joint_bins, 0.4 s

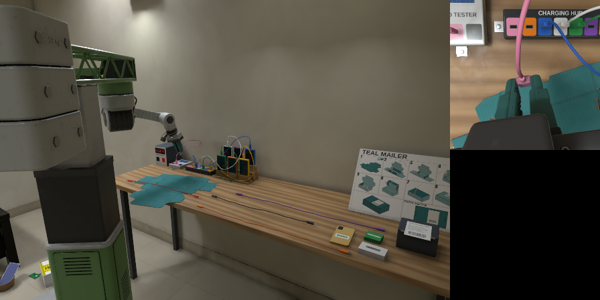R joints -29 93 107 80 -94 -53 -24, 911 -167 165, 25 -25 -94, -46 -88 11, 15. Torso joints 441. Base. Camera -946 -432 626, 97 -1 -25, -2 -100 -3

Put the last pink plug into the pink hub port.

139 103 130 101 163 178 150 0 127 128 128 128
